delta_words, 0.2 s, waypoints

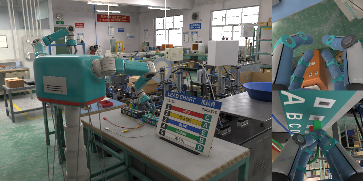R 109 535 1766, 54 76 -36, 84 -49 22, 0, tips 0 -5 124, 6 0 127, 0 9 122, -9 0 122. L -544 118 2074, 1 100 0, 88 -1 -47, 24, tips 0 19 123, 19 0 123, 0 -19 123, -19 0 123. Base. Camera 628, 0 21 98, 100 2 0

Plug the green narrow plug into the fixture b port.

R down 1 tipaway 0t500509495i485500492m500495497r506500497 L right 0 tipaway 0 close 1t500500500i500500500m500500500r500500500 B500500500
